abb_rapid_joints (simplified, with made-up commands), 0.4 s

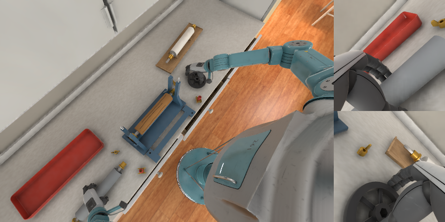R joints 35 59 -59 101 32 -49 52, 469 -328 17, -3 0 -100, 100 -1 -3, 85, tips 15 -3 125, 21 96 126, 4 96 126. L joints 59 74 -96 97 14 -22 78, 461 429 25, 14 0 -99, -99 1 -14, 61, tips 15 -9 125, 21 -85 125, 5 -85 126. Torso joints 426. Base. Camera 289 176 801, 21 -29 -93, -79 -61 1
T_ROB_R: MoveAbsJ [35.1,58.9,-58.7,100.5,31.8,-49.5,51.5], v10, fine, tool0;
T_ROB_R: g_MoveTo 84.6;
T_ROB_R: Set_thumb [15.1,-3.2,124.7];
T_ROB_R: Set_index [21.2,96.4,125.7];
T_ROB_R: Set_middle [4.3,96.5,125.7];
T_ROB_L: MoveAbsJ [58.9,74.4,-96.1,96.6,14.0,-22.2,78.1], v10, fine, tool0;
T_ROB_L: g_MoveTo 61.3;
T_ROB_L: Set_thumb [15.1,-8.7,124.6];
T_ROB_L: Set_index [21.1,-84.8,125.4];
T_ROB_L: Set_middle [4.5,-85.2,125.8];
Set_torso [426.5];
Set_base [0.0,0.0,0.0];

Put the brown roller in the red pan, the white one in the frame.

T_ROB_R: MoveAbsJ [36.0,60.2,-58.0,102.7,33.4,-51.1,51.1], v40, fine, tool0;
T_ROB_R: g_MoveTo 84.9;
T_ROB_R: Set_index [21.2,96.5,125.6];
T_ROB_R: Set_middle [4.4,97.1,125.7];
T_ROB_L: MoveAbsJ [63.4,78.2,-97.2,102.1,20.9,-24.6,71.9], v80, fine, tool0;
T_ROB_L: g_MoveTo 60.9;
T_ROB_L: Set_thumb [15.1,-9.1,124.7];
T_ROB_L: Set_index [21.1,-84.6,125.4];
T_ROB_L: Set_middle [4.6,-86.2,125.8];
Set_base [0.0,-0.1,0.0];
